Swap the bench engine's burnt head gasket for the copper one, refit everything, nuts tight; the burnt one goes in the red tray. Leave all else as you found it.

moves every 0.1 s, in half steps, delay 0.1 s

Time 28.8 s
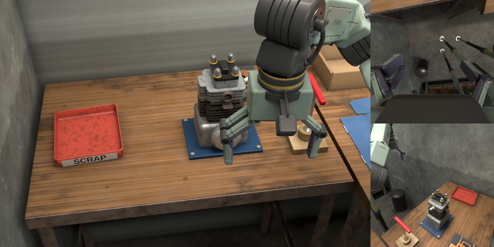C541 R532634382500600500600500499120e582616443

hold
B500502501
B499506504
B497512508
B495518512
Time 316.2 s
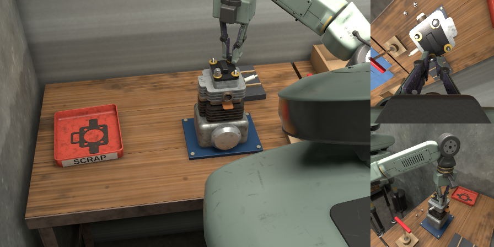C541 R525652485500600500409500542015e584625426

R500500500500508500500
R500500500500508500500
R500500500500506500500
R500500500500504500500
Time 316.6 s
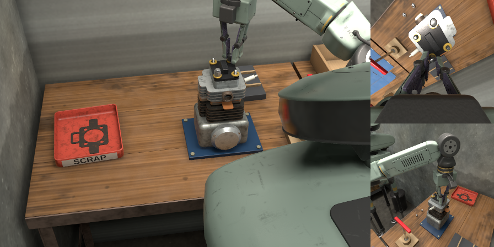C541 R525652485500600500412500547015e584625426

hold
hold
R500500500500498500510
R500500500500490500506
R500500500500462500500
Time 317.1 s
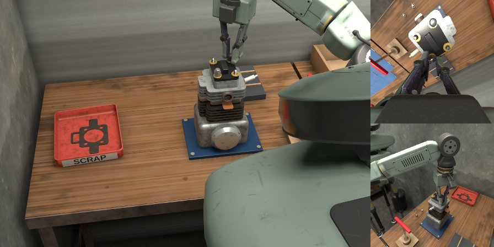C541 R525652485500600500412500547016e584625425

R498500502500440500500
R498500502500456500500
R498500500500482500500
hold
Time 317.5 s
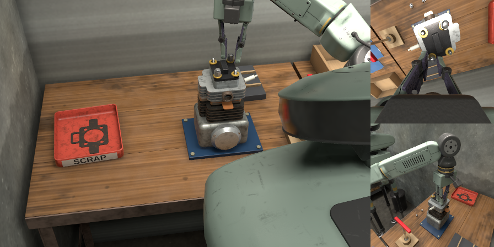C541 R525652486500600500402500518021e584627427

R500500500500500500492
hold
hold
hold
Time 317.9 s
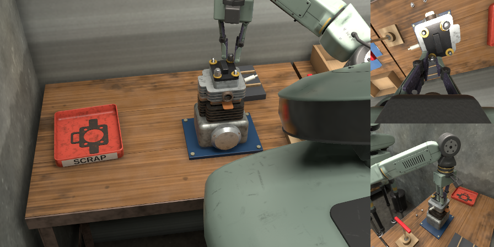C541 R525652485500600500401500516014e584627427

hold
R500504500
R500508500
R500510500
R500514500
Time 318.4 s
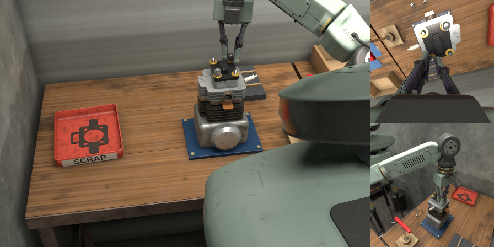C541 R525653485500600500401500516014e584627427

R500514500
R500518500500500500493
R502520500498500500493
R502520500498500500493
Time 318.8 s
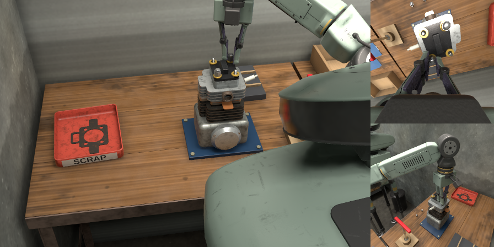C541 R525653485499600501401499517014e585627427

hold
hold
hold
R500520500498506500500
R502520500498510500500
